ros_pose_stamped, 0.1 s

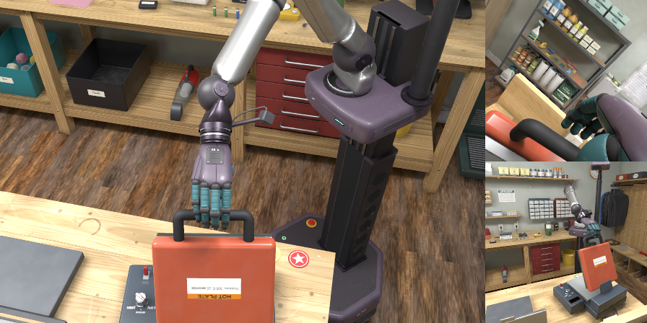R 645 282 428, 18 29 -94, 51 79 34, 56, tips 15 11 125, 21 83 125, 4 82 125, -12 83 122, -28 85 109. Camera 942 819 1209, -37 -59 -72, -84 54 0
pose: {position: {x: 0.6452, y: 0.2817, z: 0.4282}, orientation: {x: 0.280, y: 0.944, z: 0.165, w: 0.048}}
gripper: {position: 0.0565}
thumb: {thumb_x: 0.0148, thumb_y: 0.0109, thumb_z: 0.1245}
index: {index_x: 0.0210, index_y: 0.0826, index_z: 0.1254}
middle: {middle_x: 0.0040, middle_y: 0.0823, middle_z: 0.1252}
ring: {ring_x: -0.0125, ring_y: 0.0833, ring_z: 0.1218}
little: {little_x: -0.0278, little_y: 0.0848, little_z: 0.1090}

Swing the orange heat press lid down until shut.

pose: {position: {x: 0.6481, y: 0.2812, z: 0.4233}, orientation: {x: 0.280, y: 0.944, z: 0.165, w: 0.048}}
gripper: {position: 0.0323}
thumb: {thumb_x: 0.0148, thumb_y: 0.0237, thumb_z: 0.1246}
index: {index_x: 0.0210, index_y: 0.0697, index_z: 0.1255}
middle: {middle_x: 0.0040, middle_y: 0.0694, middle_z: 0.1252}
ring: {ring_x: -0.0125, ring_y: 0.0704, ring_z: 0.1218}
little: {little_x: -0.0278, little_y: 0.0712, little_z: 0.1090}
